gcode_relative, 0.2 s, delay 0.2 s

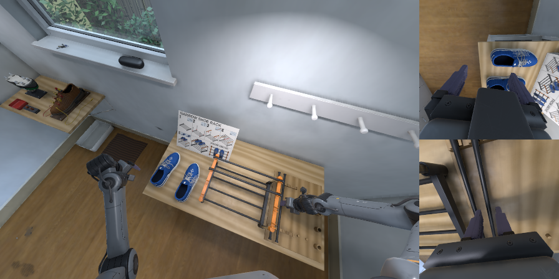R 197 -470 850, 4 8 -100, -45 -89 -9, 30. L 420 378 1069, 0 0 -100, 78 -62 0, 94. Base. Camera 222 -8 1790, 45 -5 -89, -12 -99 0

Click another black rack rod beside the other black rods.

T1 G91 G1 X0.6 Y0.8 Z-8.8 A0.0 B0.0 C-0.2 S29.7
